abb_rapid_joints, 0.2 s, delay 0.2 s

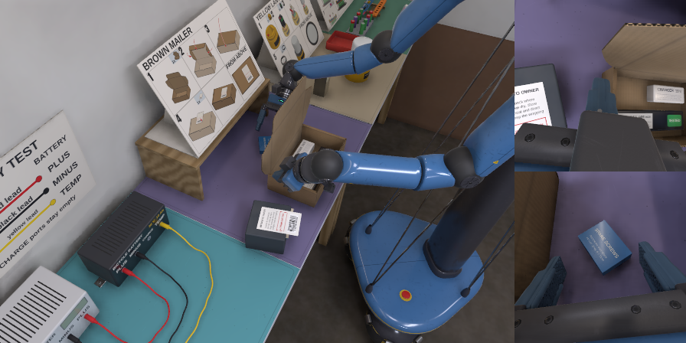R joints 22 23 47 53 -71 75, 591 -239 42, 38 66 -64, 88 -46 5, 94. L joints -6 14 83 31 -69 -33, 611 50 141, 40 -53 -75, -62 -76 21, 0. Torso joints 786. Base. Camera 748 793 1012, -7 -66 -75, -100 10 1
T_ROB_R: MoveAbsJ [22.0,22.6,47.2,53.4,-71.2,75.3], vmax, fine, tool0;
T_ROB_R: g_MoveTo 94.0;
T_ROB_L: MoveAbsJ [-6.1,14.0,82.7,31.4,-68.5,-33.0], vmax, fine, tool0;
T_ROB_L: g_MoveTo 0.0;
Set_torso [786.0];
Set_base [0.0,0.0,0.0];

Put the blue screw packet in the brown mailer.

T_ROB_R: MoveAbsJ [19.4,27.6,35.0,56.2,-65.3,70.4], vmax, fine, tool0;
T_ROB_R: g_MoveTo 54.0;
T_ROB_L: MoveAbsJ [-6.1,13.9,82.9,31.4,-68.5,-32.9], vmax, fine, tool0;
T_ROB_L: g_MoveTo 0.2;
Set_base [-0.1,0.0,0.0];
